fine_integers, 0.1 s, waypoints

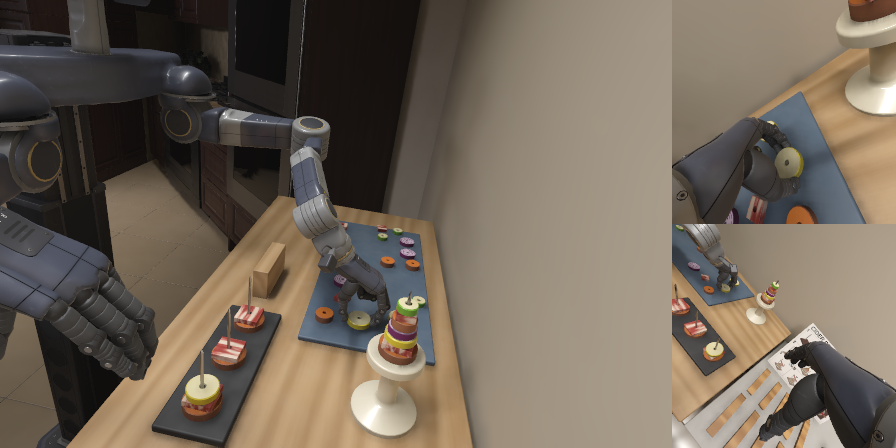R 443 -433 272, -1 1 -100, 88 48 0, 96, tips 15 -12 123, 21 106 124, 4 106 125, -13 107 122, -28 104 102. L 613 40 34, 0 0 -100, -95 -32 0, 42, tips 15 -17 125, 24 -73 126, 6 -73 125, -10 -40 65, -21 -39 59. Base. Camera 717 -625 542, -24 88 -42, 94 32 12
44313,-43345,27238,-15991,-26948,-38,9600,1495,-1203,12306,2111,10564,12424,395,10632,12533,-1254,10668,12163,-2814,10436,10223,61272,4004,3363,25534,-18261,40,4175,1518,-1655,12462,2389,-7324,12566,635,-7335,12533,-963,-4010,6533,-2098,-3889,5919,0,0,0

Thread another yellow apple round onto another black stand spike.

44264,-43332,27282,-15994,-26956,-30,9600,1492,-1200,12307,2112,10562,12425,393,10631,12533,-1256,10666,12164,-2815,10434,10224,60079,2740,8009,25518,-18272,78,2575,1527,-2636,12288,2320,-6835,12448,637,-6939,12371,-961,-4008,6106,-2008,-3943,5536,34,-8,-2
